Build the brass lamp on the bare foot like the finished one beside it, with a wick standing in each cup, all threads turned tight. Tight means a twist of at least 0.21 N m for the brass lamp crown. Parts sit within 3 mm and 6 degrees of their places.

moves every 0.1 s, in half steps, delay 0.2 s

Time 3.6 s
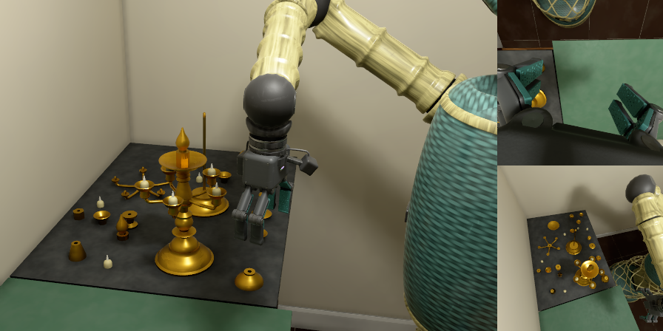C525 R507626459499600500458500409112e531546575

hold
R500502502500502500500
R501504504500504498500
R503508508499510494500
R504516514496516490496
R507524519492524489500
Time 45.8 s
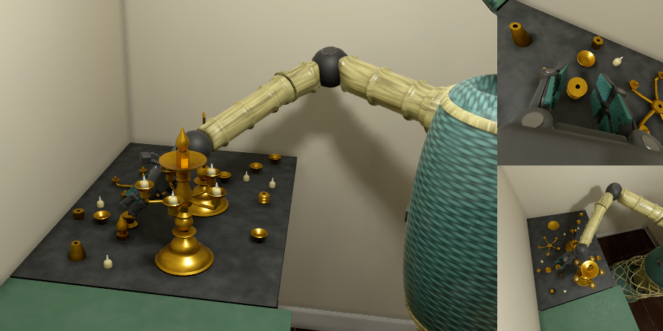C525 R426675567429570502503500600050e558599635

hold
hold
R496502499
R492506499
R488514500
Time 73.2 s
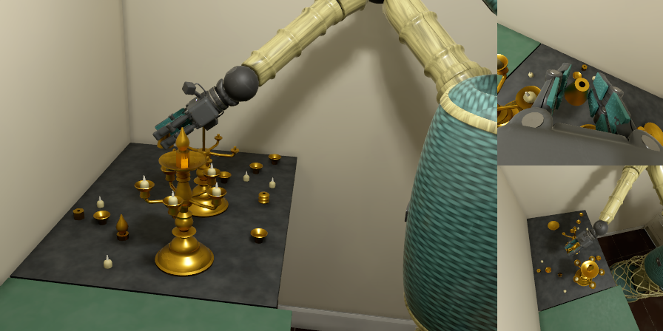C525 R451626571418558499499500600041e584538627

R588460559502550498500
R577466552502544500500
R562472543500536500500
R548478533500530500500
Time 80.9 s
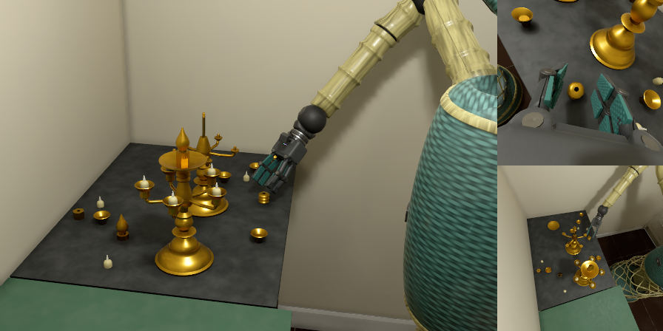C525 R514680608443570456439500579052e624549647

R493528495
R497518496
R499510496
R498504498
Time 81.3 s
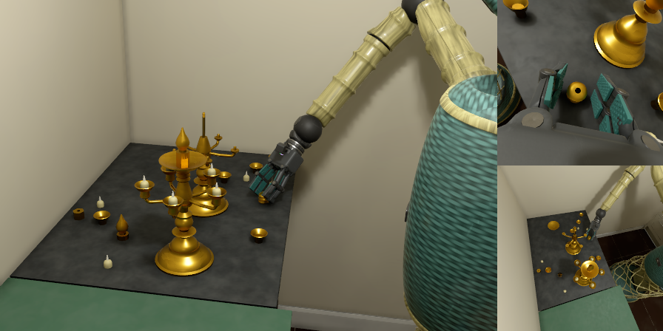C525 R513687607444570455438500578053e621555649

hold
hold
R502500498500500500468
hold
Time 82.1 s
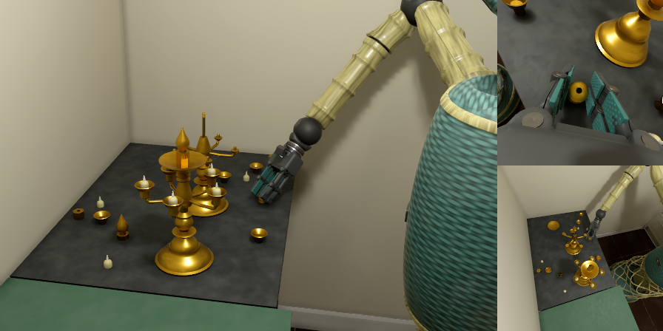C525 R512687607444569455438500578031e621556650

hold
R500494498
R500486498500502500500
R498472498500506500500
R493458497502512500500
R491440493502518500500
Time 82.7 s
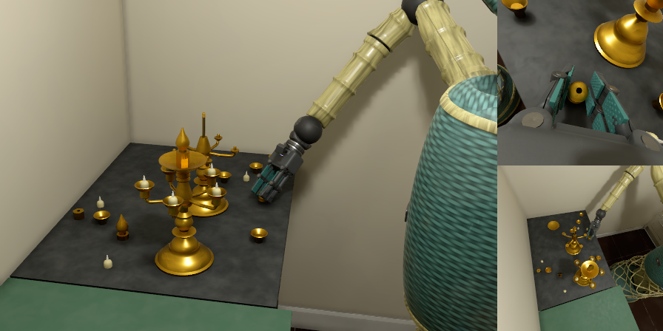C525 R512684607443569457440500580031e622553649

R488422490500524500500
R484404488500532500500
R480394487500540500500
R471388486500546500500
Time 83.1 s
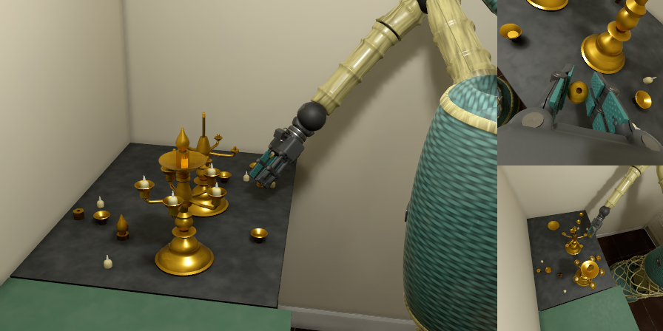C525 R510668605436570468455500590031e629543644

R463384484500550500500
R452386481502552500500e492434453
R444392481502554500500e467430443
R434398478500554500500
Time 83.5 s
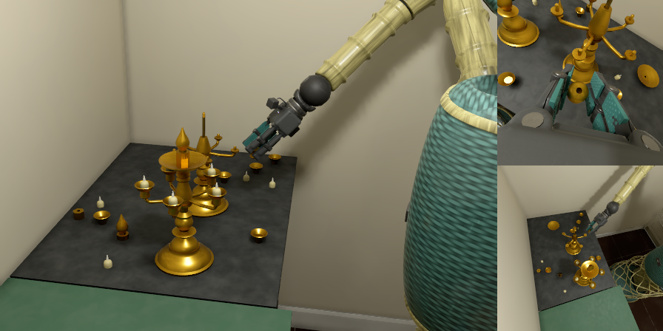C525 R502643602429570494491500600031e632528634

R429406477500552500500
R432418478502546500500
R436432482502542502500
R447446486500534502500
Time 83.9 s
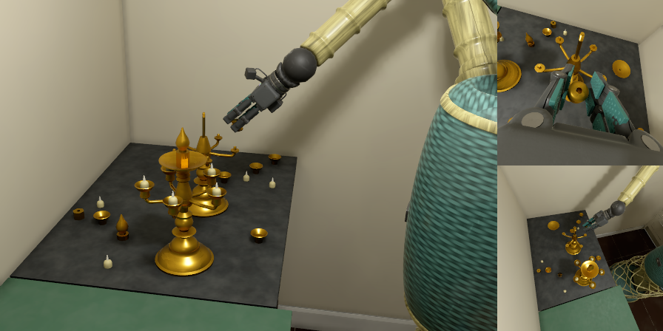C525 R488622597432570522530500595031e618511616

R460460490500526502500
R474472492500516500500
R485482492500510500500
hold
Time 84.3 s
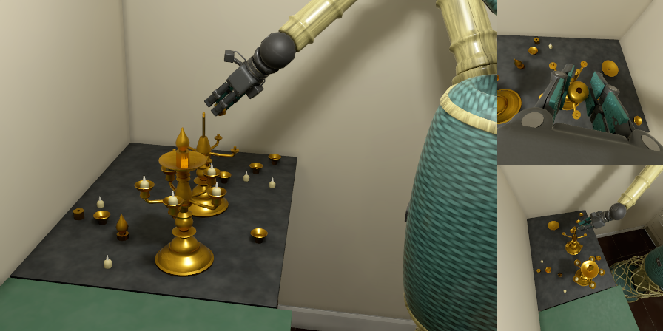C525 R479613595438570535549500587031e608504603

R498498500
hold
hold
R496498501
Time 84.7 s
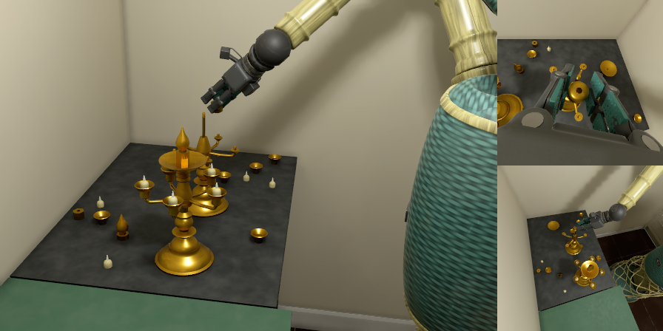C525 R477612594438570536551500586031e607503602

R488500504
R480502511
R472502515
R468502517
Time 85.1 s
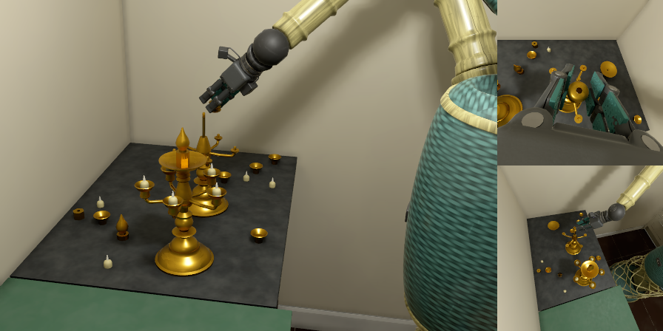C525 R475613596438570536551500586031e605504602

R470504517
R480506511
R489508506
R494506503
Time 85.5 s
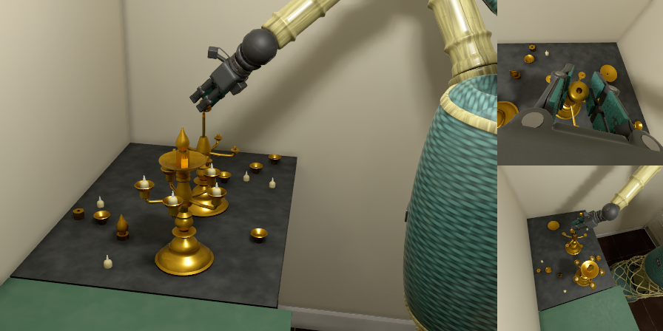C525 R469614599439570536551500586031e600506603

R498508500
R500510500
R500512500
R500508500
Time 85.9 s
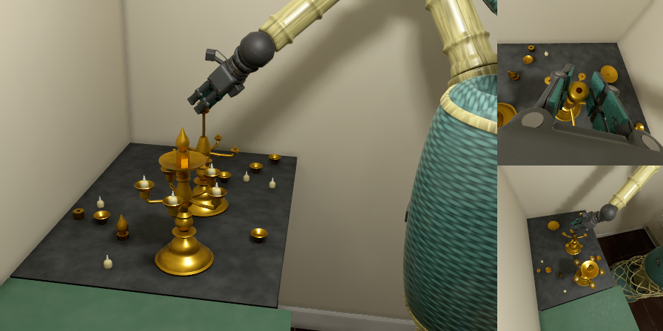C525 R468616600438570536551500586031e599507604

R500504498
hold
hold
R500498500
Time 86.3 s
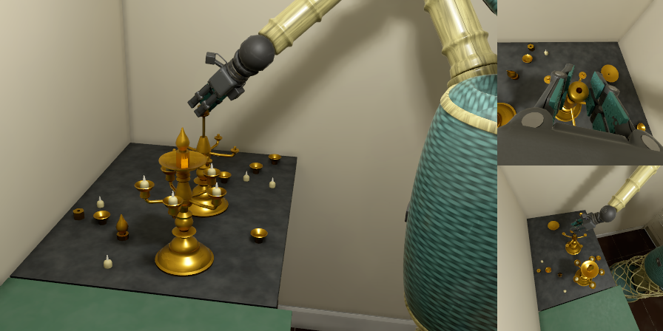C525 R468617600438570536551500586031e598508604

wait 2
R500504500
R500510500
R500522498
R500530498
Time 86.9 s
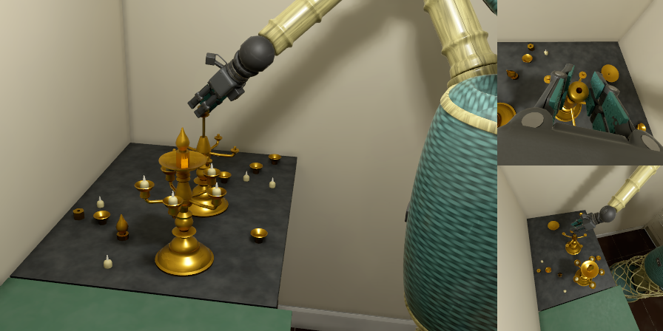C525 R468618600438570536551500586031e597508605

R500538500e479514507
R500540500
R500540498
R500538500
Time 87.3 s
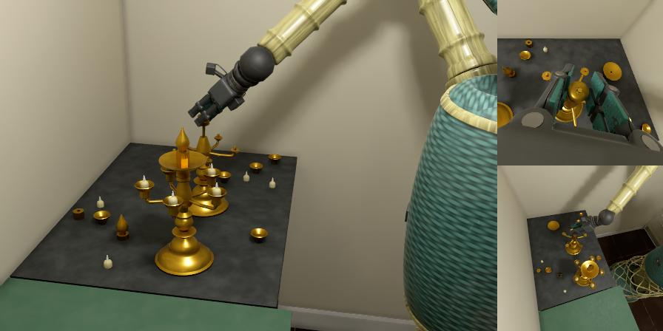C525 R468626600438570536551500586031e593511607

R500528500
R500520498500500500516
R500510498
hold
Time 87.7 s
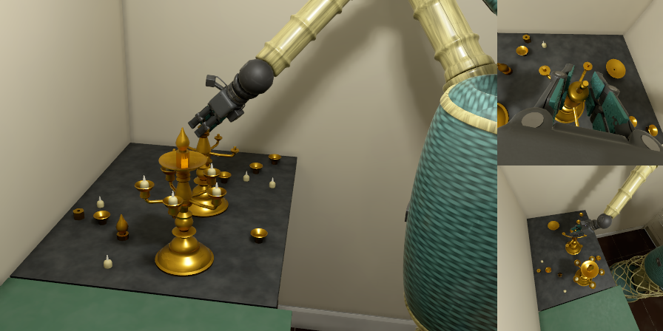C525 R468633600438570537551500586031e590515609

hold
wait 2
R504496497
R507494495
R515488490
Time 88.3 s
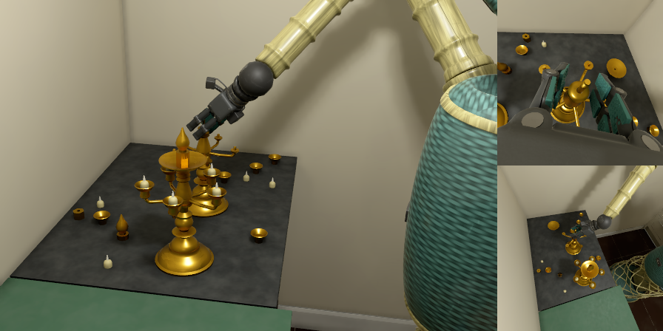C525 R468633600438570536551500586047e590515609

R520482487
R529476481
R532472475
R527470467
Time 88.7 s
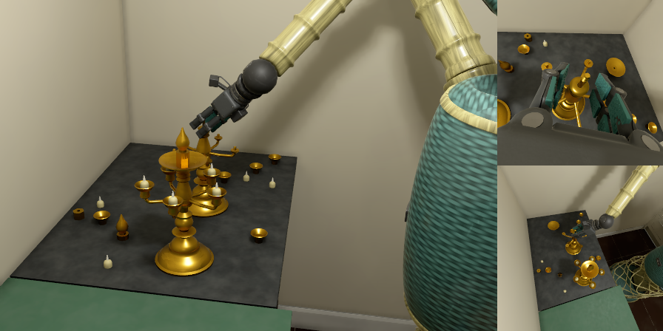C525 R472630597438570536551500586047e594512609

R518472459
R496478452500500498500
R474488451500500498497e469482456
R448502452500498498500
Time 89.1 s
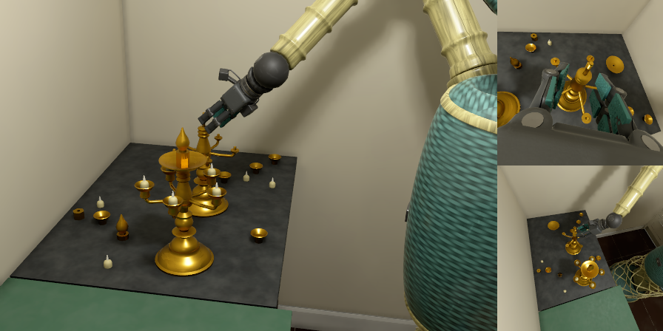C525 R477624590438570536551500586047e597507604

R428514453500498498500
R409530462497498496500
R399542474
R395554488498498498500
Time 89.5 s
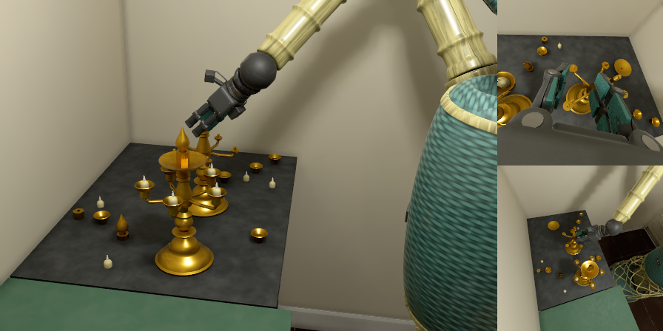C525 R464625579439571536550499587044e581509594

R397564500498498498500
R399570512498498498497e407568490
R402574522e414572493
R403580528498496500500e419582499
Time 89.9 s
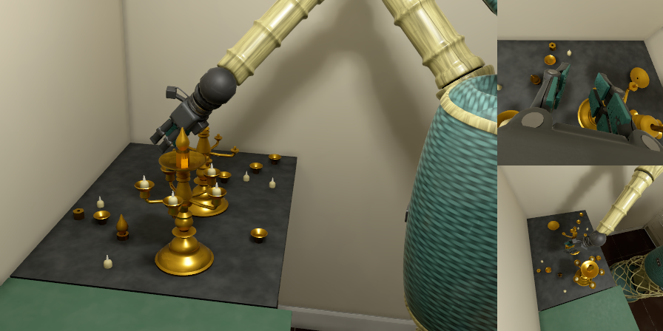C525 R442638577441573534549500587044e560522590

R406584531498496498500e423588502
R408582535
R412578534500498500500
R422570531500498498500
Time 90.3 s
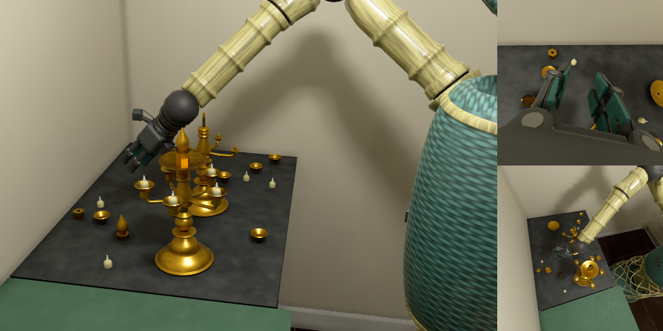C525 R420655583442575532548500588041e542541590

R431562525
R445550521
R458538519500498500497
R472522515
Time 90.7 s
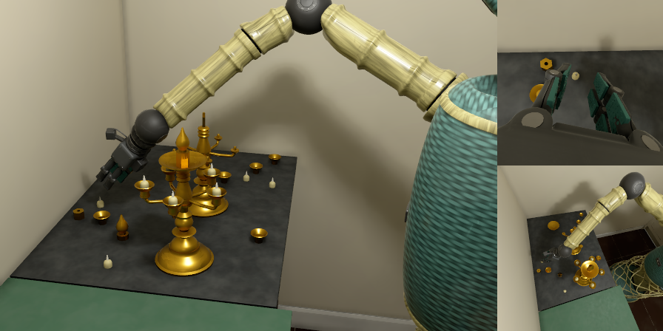C525 R404670588443576531547499588041e531559589

R483514509
R492506503500500502500
hold
R500498502
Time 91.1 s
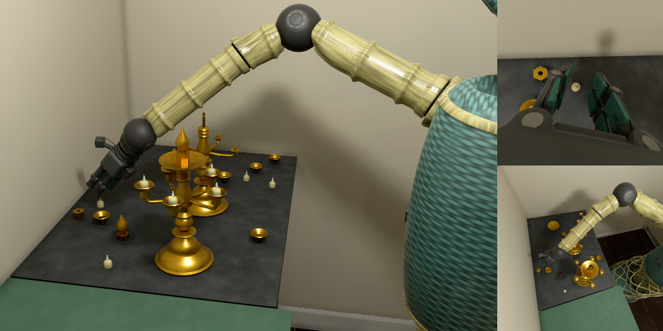C525 R398675590443577530546499589038e529565589

hold
hold
hold
R496502503500502500500
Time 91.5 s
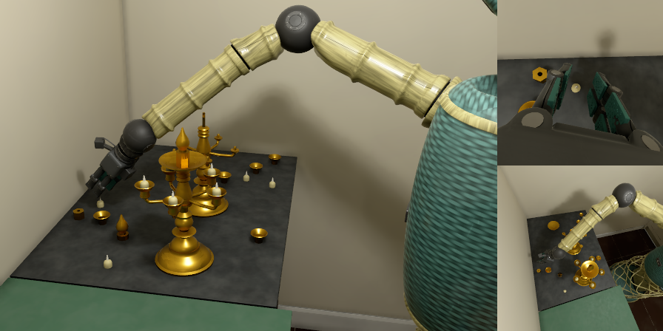C525 R398675591443576530546500589038e529565589

R495506505500504500500
R491516506500504500500
R489524506500504500500
R487532508500504500500
R487534508500504500500
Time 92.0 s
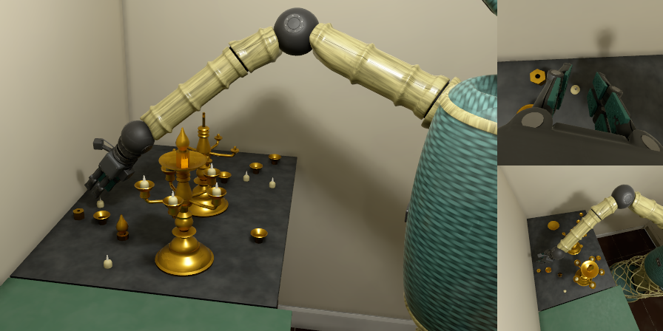C525 R396678592444576532549500587038e527568588

R491530506
R496522503
R498510500
hold
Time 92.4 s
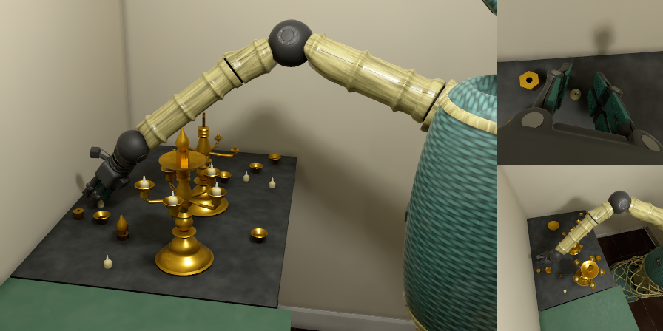C525 R394685593445577533551500586038e525574588

hold
R500500500500500500478
hold
hold
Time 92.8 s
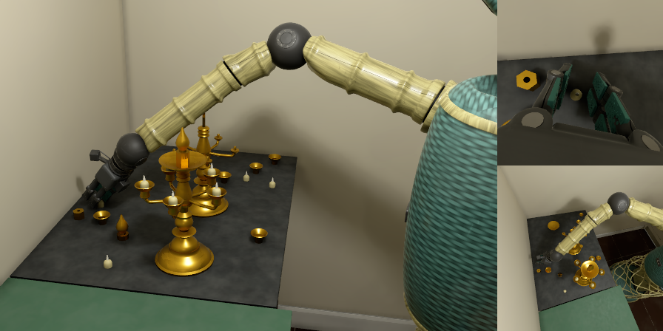C525 R394686593445577533551500586038e524575588

hold
hold
hold
R502496500
R502490498
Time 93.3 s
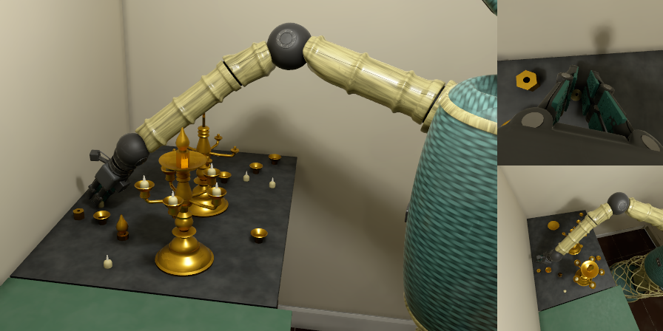C525 R394686593445577533551500586019e524575588

R505480493500496500500
R510472486500492500500
R519466477500486500500e519456507
R527466463500480500500
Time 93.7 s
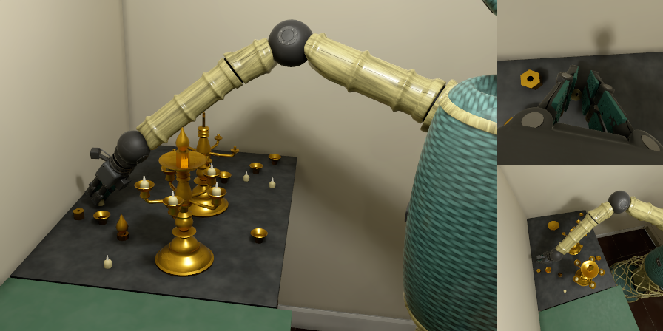C525 R395682592444576531548500588019e526571588

R535470450500472500500
R539476441498466500500
R539484439498464500500
R537492439500466500500
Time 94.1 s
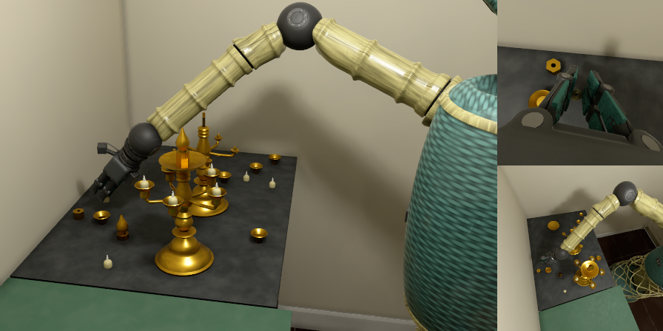C525 R401676583439576521533500595019e530563590

R532502444500470498500
R523506456498478498500
R516508471498484500500
R509506482500490500500
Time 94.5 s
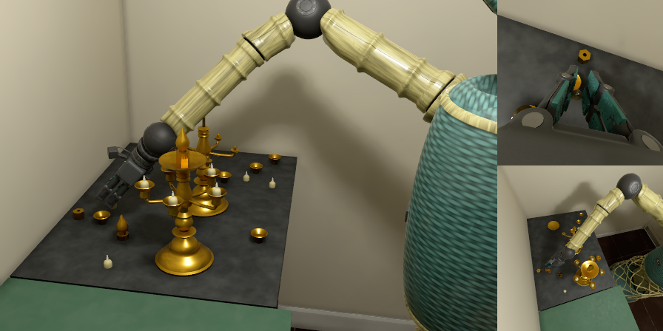C525 R409675570436576505508500600019e535556594

hold
R501500496
hold
hold
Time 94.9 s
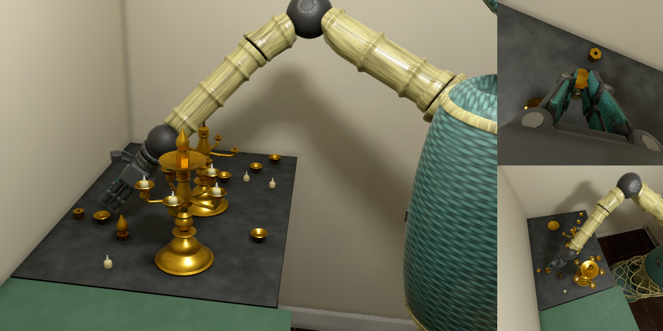C525 R410676568435576503504500600019e536556595

hold
hold
R496500499500498500500
R490502502
R482504503
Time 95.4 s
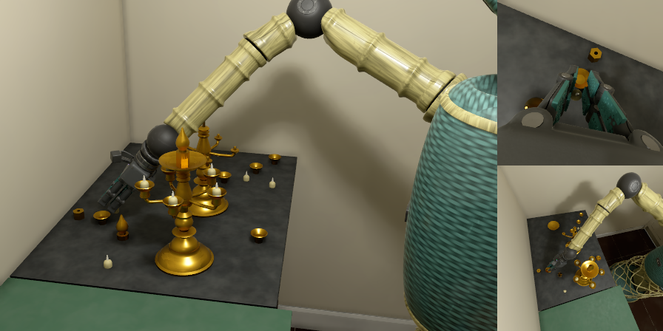C525 R410676568436576503504500600019e536556595

R474506502
R468506503
R468508505
R474510504
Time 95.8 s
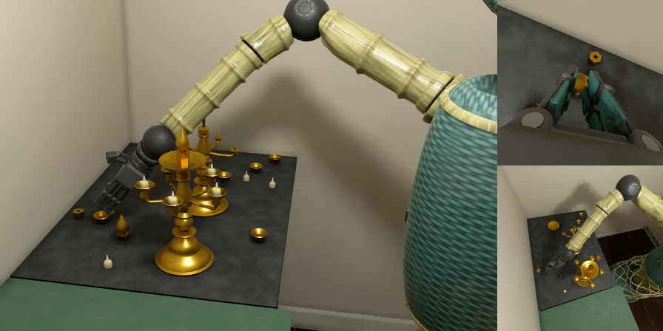C525 R406677568436577502503500600019e533559592

R482512501
R490510502
R498510500
R500506500
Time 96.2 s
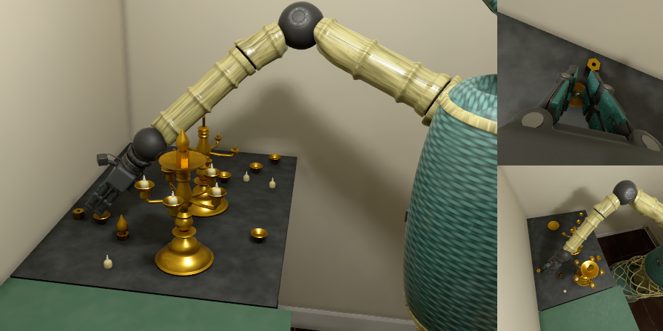C525 R400680569436577502503500600019e530564591

hold
R500502500
R500502500500500500540
R500502500500500500540
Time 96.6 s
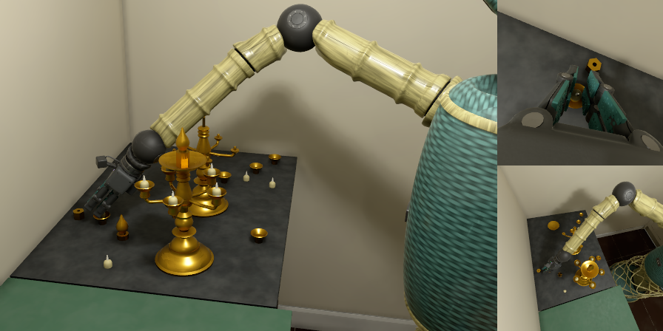C525 R400681569436576502503500600019e530564591

R500502500500500500540
R500504500500500500531
hold
hold
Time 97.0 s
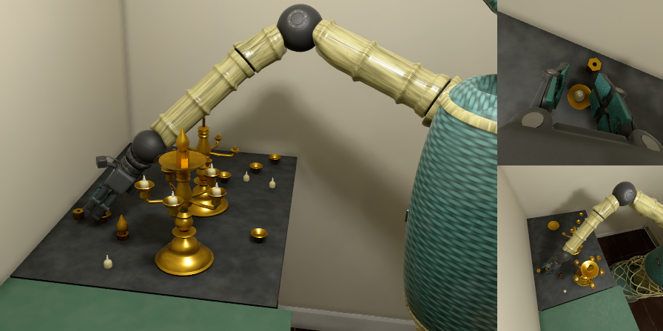C525 R400681569436576502503500600064e530564591

hold
hold
R500498502
R501498506
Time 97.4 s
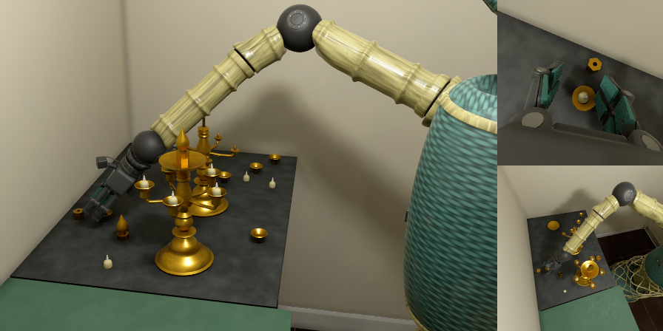C525 R400681569436576502503500600064e530564591

R504498512
R506498513
R506502513
R506508509e500500500
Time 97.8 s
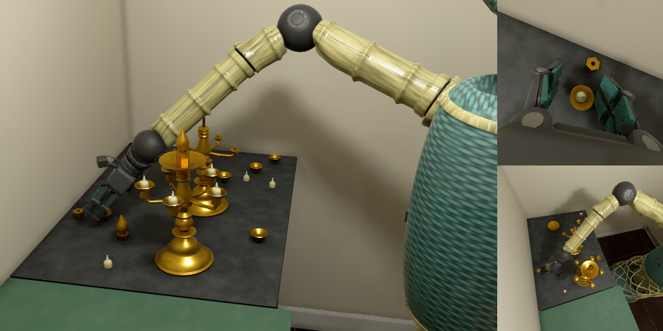C525 R401681571436576502503500600064e531564593

R503514506
R500514502
R500512500
R500506500
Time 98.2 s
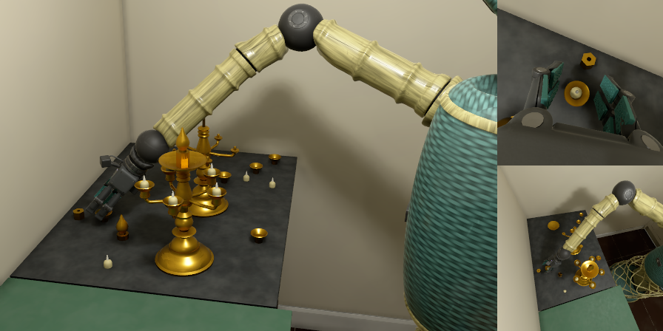C525 R402683573436576502503500600064e531565593

R500502500
hold
R500500500500500500469
hold
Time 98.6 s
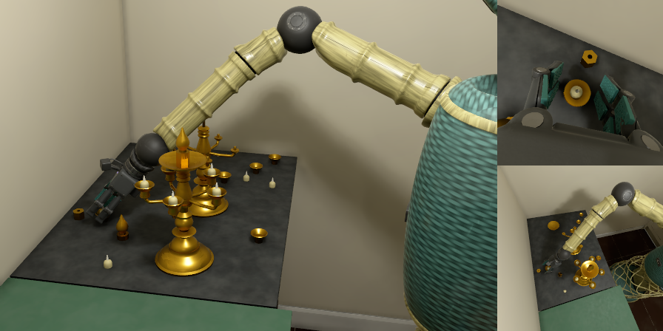C525 R402684573436576502503500600064e530566593

hold
hold
hold
hold
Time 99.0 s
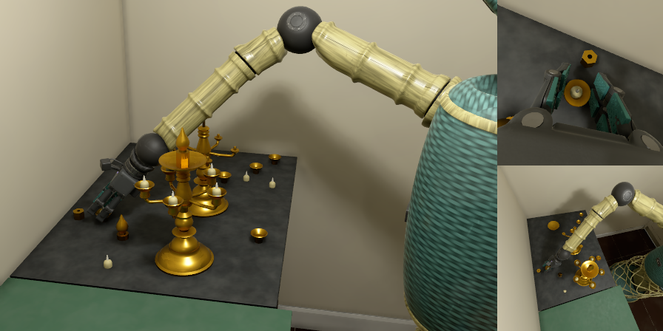C525 R402684573436576502503500600043e530566593

R502494500
R502488500
R508476497500502500500
R515466496500506500500
R525450492500508500500
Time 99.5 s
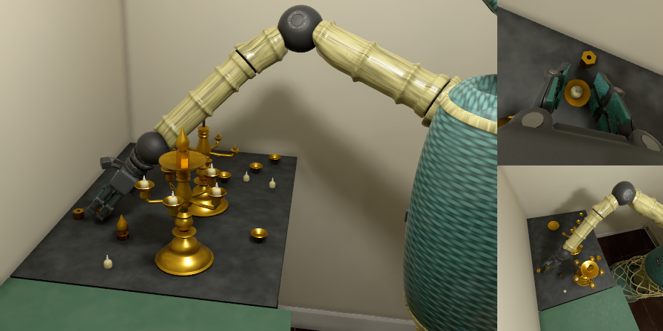C525 R402682573435576502504500600043e531564593

R533438491500510498500
R543428489500514498500
R553420490500518500500
R564414492500520500500e551412488
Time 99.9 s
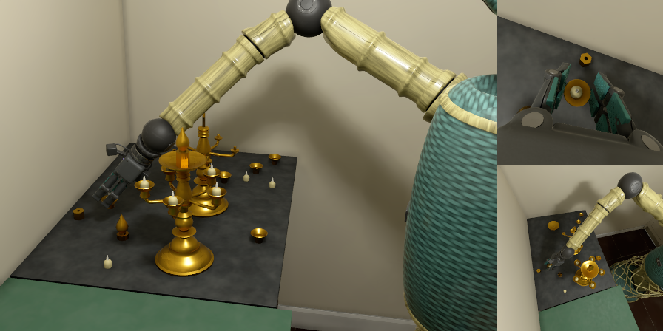C525 R409669571436576507512500599043e537551593

R574414496500522498500e557412487
R581420501502522498500
R587426510502522498500
R591434522500522498500
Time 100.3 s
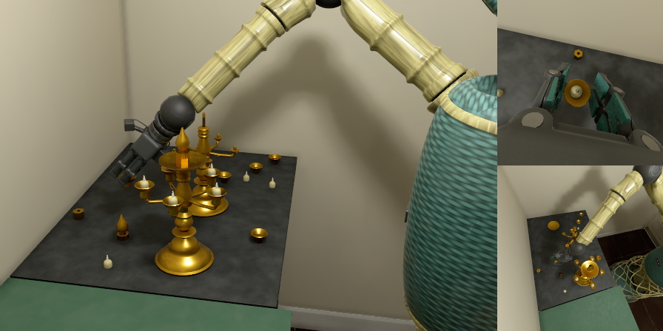C525 R425651570437576517527500596043e550533591

R594442530500522498500
R590452532500522498500
R582462531500518498500
R568472530500514498500
